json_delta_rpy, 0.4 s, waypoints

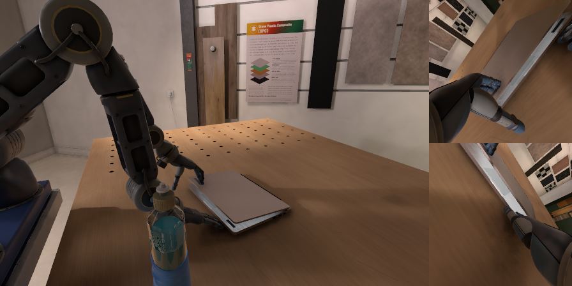R 652 -81 -5, 0 0 -100, 98 19 0, 24, tips 47 87 63, 22 121 81, 4 128 87, -15 122 82. L 701 111 54, 0 0 -100, -100 -4 0, 81, tips 13 10 103, 18 -88 105, 3 -90 105, -11 -90 102. Camera 530 -598 443, 34 89 -32, 93 -37 -3

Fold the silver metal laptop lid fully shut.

{"right": {"position": {"x": 3.2, "y": -0.1, "z": 0.1}, "rotation": {"roll": 0.0, "pitch": 0.1, "yaw": 0.0}, "thumb": {"thumb_x": -0.2, "thumb_y": 0.1, "thumb_z": 0.0}, "index": {"index_x": 0.0, "index_y": -0.6, "index_z": 0.1}, "middle": {"middle_x": 0.0, "middle_y": 0.3, "middle_z": -0.5}, "ring": {"ring_x": -0.1, "ring_y": -0.1, "ring_z": 0.1}}, "left": {"position": {"x": -1.0, "y": -0.1, "z": -3.5}, "rotation": {"roll": 0.0, "pitch": 0.1, "yaw": 0.0}, "thumb": {"thumb_x": 0.0, "thumb_y": -0.2, "thumb_z": 0.1}, "index": {"index_x": 0.0, "index_y": -1.3, "index_z": -0.1}, "middle": {"middle_x": 0.0, "middle_y": 0.4, "middle_z": 0.1}}}
